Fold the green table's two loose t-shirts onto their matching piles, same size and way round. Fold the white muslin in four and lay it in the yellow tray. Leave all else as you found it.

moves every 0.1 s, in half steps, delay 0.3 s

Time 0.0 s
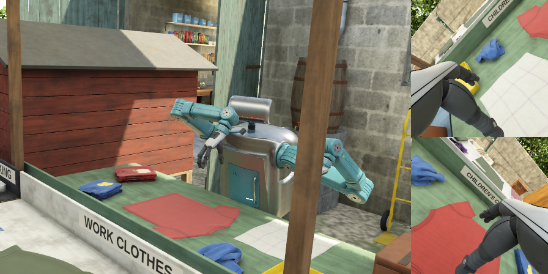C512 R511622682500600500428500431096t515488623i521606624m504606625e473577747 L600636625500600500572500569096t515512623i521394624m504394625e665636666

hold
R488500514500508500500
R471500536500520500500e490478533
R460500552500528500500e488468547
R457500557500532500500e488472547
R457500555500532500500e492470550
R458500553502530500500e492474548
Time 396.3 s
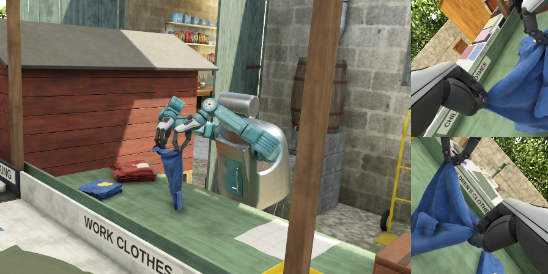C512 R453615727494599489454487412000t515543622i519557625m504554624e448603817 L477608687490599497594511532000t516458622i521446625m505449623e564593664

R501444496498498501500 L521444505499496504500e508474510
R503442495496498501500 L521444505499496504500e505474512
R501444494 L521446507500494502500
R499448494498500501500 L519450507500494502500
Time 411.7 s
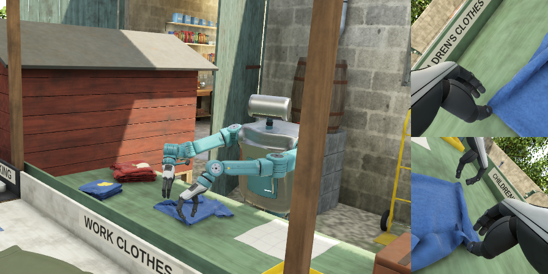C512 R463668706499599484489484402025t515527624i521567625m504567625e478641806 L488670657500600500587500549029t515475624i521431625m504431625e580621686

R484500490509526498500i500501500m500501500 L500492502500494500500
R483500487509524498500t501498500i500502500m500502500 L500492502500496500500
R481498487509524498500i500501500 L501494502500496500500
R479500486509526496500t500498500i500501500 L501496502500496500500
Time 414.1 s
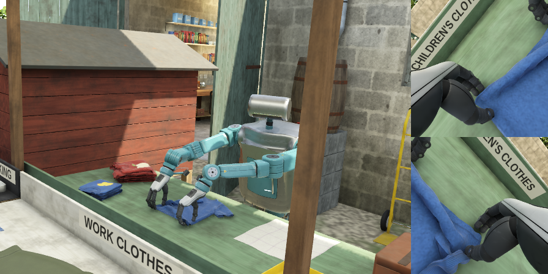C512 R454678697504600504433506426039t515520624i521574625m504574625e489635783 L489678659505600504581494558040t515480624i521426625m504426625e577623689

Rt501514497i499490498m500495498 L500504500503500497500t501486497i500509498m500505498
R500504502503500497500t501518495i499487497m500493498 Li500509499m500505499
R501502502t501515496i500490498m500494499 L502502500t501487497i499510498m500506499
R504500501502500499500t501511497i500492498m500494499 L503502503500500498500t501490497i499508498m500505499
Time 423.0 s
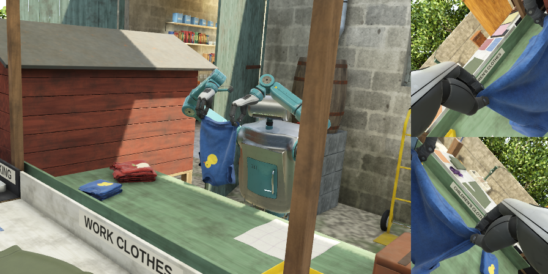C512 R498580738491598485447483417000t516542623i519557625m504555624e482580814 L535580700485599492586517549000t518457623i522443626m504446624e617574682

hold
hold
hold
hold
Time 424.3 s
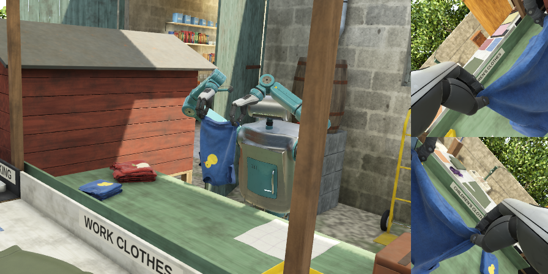C512 R498580738491598485447483417000t516542623i519557625m504555624e482580814 L535580700485599492586517549000t518457623i522443626m504446624e617574682

R507508512 L510506509500502500500
R507508512500498500500 L510506509
R508506510 L511508507
R508508510 L513508507500502500500
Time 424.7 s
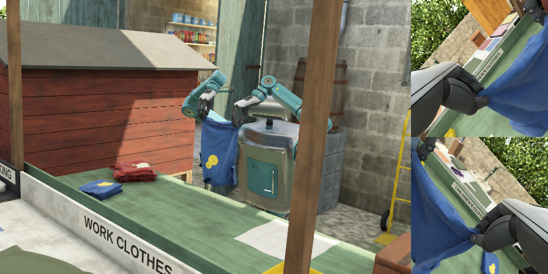C512 R500582740491598485448483416000t516542623i519557625m504555624e482581816 L537582701485599492586517548000t518457623i522443626m504446624e619575681

R507508512 L513508507
R507508512500498500500 L511508507
R507506512 L511506507500502500500
R506506510500498500500 L511506507
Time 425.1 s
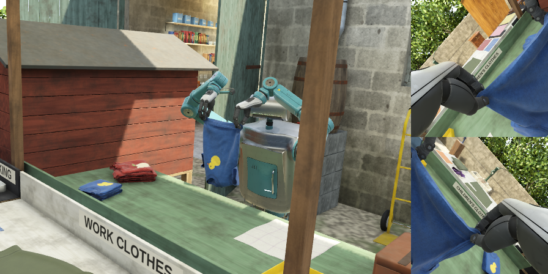C512 R501583743491598485449482416000t516542623i519557625m504555624e481582818 L540583703485598492587517547000t518457623i522443626m504446624e621575681

R505504505 L507504504
hold
hold
hold
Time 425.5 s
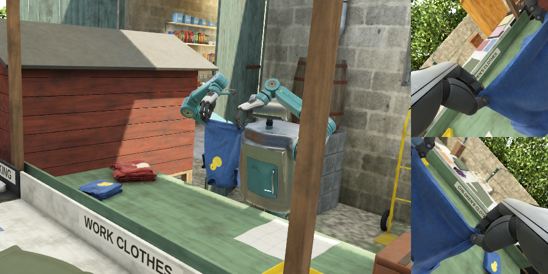C512 R503585745491598485450482415000t516542623i519557625m504555624e480583819 L542585704484598492587518546000t518457623i522443626m504446624e622576680

hold
hold
hold
hold
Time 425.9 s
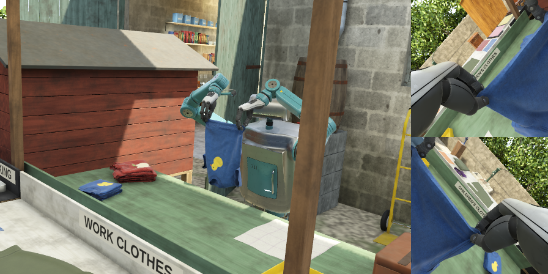C512 R503585746491598485450482415000t516542623i519557625m504555624e480583819 L542585705485598492587517546000t518457623i522443626m504446624e622576680

hold
hold
hold
hold
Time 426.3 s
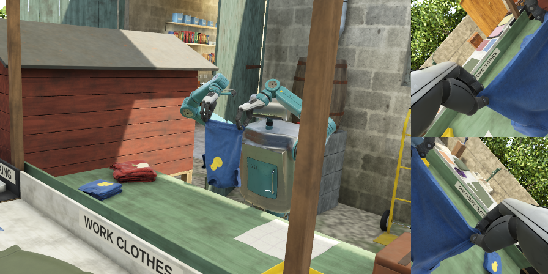C512 R503585745491598485450482415000t516542623i519557625m504555624e480583819 L542585705485598492587517546000t518457623i522443626m504446624e622576680

hold
hold
hold
hold
R510512511500498500500 L510512509500502500500
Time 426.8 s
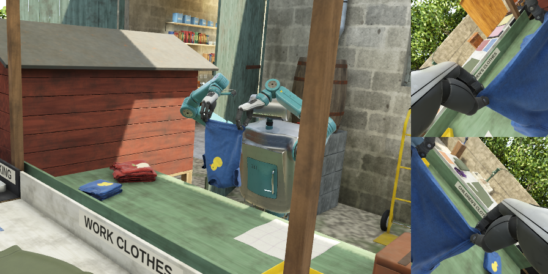C512 R503585745491598485450482415000t516542623i519557625m504555624e480583819 L542585705485598492587517546000t518457623i522443626m504446624e622576680

R518526519 L518524519
R518530519500498500500 L518530519500502500500
R513530514500496500500 L513532514500504500500
R508534508 L509534506
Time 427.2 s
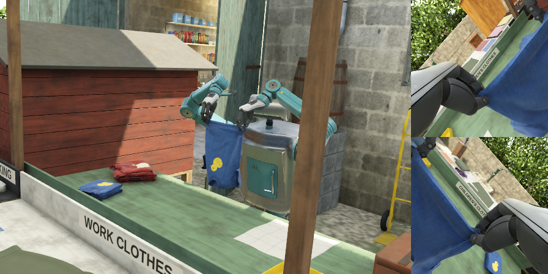C512 R505587747491598485451482415000t516542623i519557625m504555624e480583820 L544587706485598492587517545000t518457623i522443626m504446624e623577679

R503536503502496499500 L505534503500502498500
R497536497502498499500 L499536498
R490536491e494514507 L490538491502500499500
R483538484502502499500 L482540483502498499500
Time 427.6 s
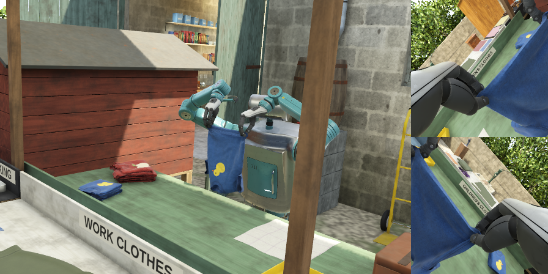C512 R507594749491598484452482414000t516542623i519557625m504555624e478587823 L546594708484598492588518543000t518457623i522443626m504446624e625580677

R477540476502502499500 L477542476500498498500
R470544470502502499500 L470542470500498498500
R466544469 L467542467500498498500e489518493
R465544469502504500500 L465544467500498498500
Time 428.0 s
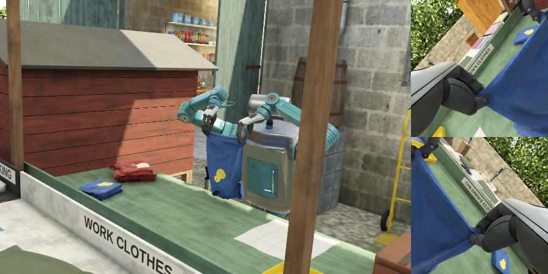C512 R505602747492599486452484414000t516542623i519557625m504555624e476590823 L544602706486599493588516544000t518457623i522443626m504446624e625584675

R466544469 L466544469500498498500
R467546467500502498500 L469546468500498498500
R467546467500502498500 L469546468500498498500
R467546467 L467548467
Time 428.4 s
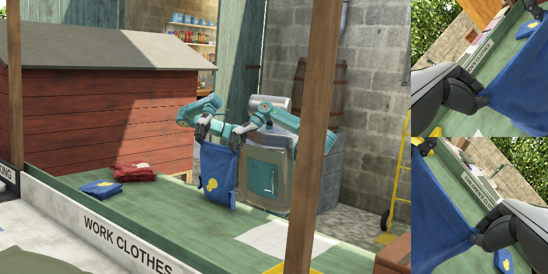C512 R497612740493599488450486414000t516542623i519557625m504555624e474597822 L536612699488599493588514545000t518457623i522443626m504446624e623588673

R465548467502502500500 L464548464500498500500
R464550464 L464550464500498498500
R462550464500502500500 L464550464502498499500
R462550464500502498500 L462550464e482522498
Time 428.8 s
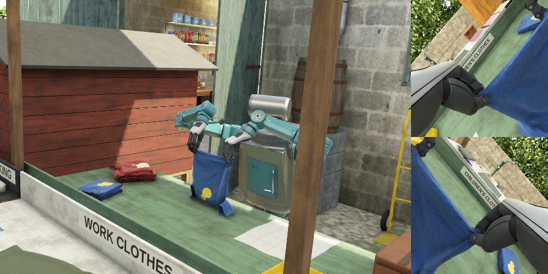C512 R490622733493599489449487415000t516542623i519557625m504555624e473603820 L529622692489599494588513547000t518457623i522443626m504446624e619594671

R462548464e499520485 L462548462500498500500
R462548464502502500500e502514484 L464548464500498498500
R464546464e503518480 L464546464500498498500
R465544465500502500500 L464544464500498500500
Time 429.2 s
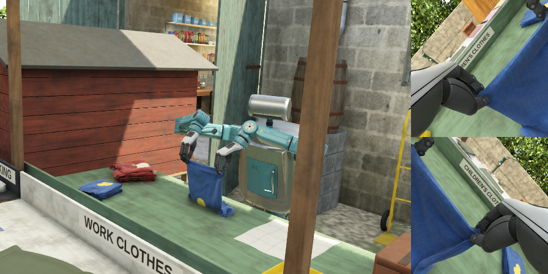C512 R482633725495599491448489415000t516542623i519557625m504555624e472609816 L521633684490599495587511548000t518457623i522443626m504446624e615600671

R464544464500502498500 L464544464500498500500
R461544466 L465544465500498500500
R463544466500502500500 L465544465500498500500
R465542467502502500500 L464542464500498498500
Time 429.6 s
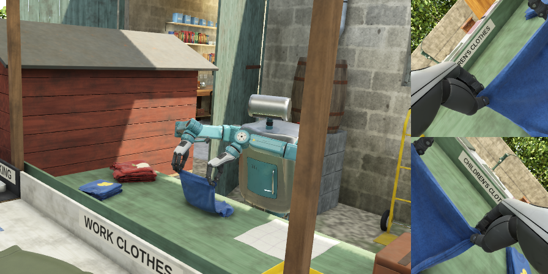C512 R474643717495600492447490416000t516542623i519557625m504555624e473613812 L513643676492600495586509549000t518457623i522443626m504446624e609605671

R465540465502502500500 L464542464
R465540465500502500500 L465540467500498500500t501478490
R465538467500502500500 L467538467500498500500
R466538469500502500500 L469536468500498498500
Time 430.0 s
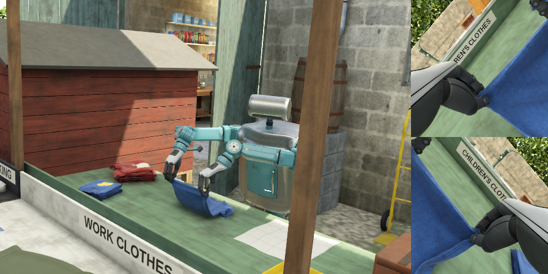C512 R466652710495600494445492417000t516542623i519557625m504555624e474618806 L505652669493600496586508551000t518457623i522443626m504446624e603610672

R468534470500502500500 L470534470e467512517
R470532470500502500500 L470532470500498500500
R470530470500502500500 L468530470
R468528470500504500500 L468530470500496502500
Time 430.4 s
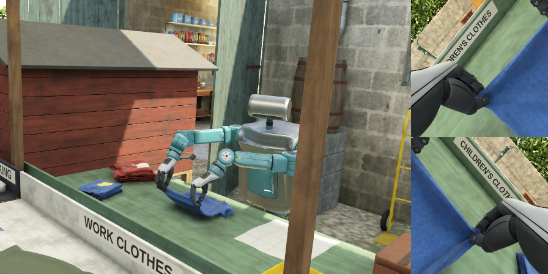C512 R458661703496600494444493417000t516542623i519557625m504555624e477622799 L498660662495600497585506552000t518457623i522443626m504446624e595615675

R466526469 L468526470
R470524472500502502500 L472526470498498500500
R475524475500502502500 L475524475498498500500
R482522483 L480522483
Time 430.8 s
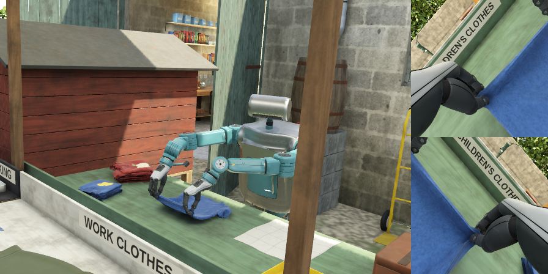C512 R452667696497600495442494418000t516542623i519557625m504555624e481624791 L491667655494600497584506554000t518457623i522443626m504446624e587619680

R488520489500502500500 L489520487500498500500
R493518494 L494518492
R499516498500502502500 L499516498500498502500
R500516500 L500516500
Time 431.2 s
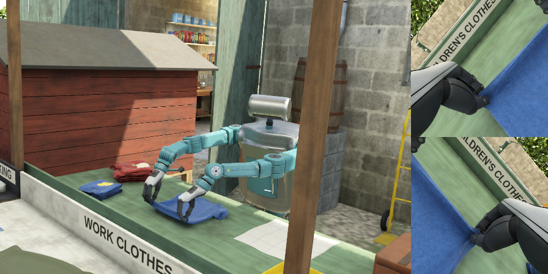C512 R447672692496600495442494419000t516542623i519557625m504555624e487626783 L486672651495600496584506554000t518457623i522443626m504446624e578622688

R500514502 L502514500
R500512502 L501512502
R501510502 L502510500
L502506500
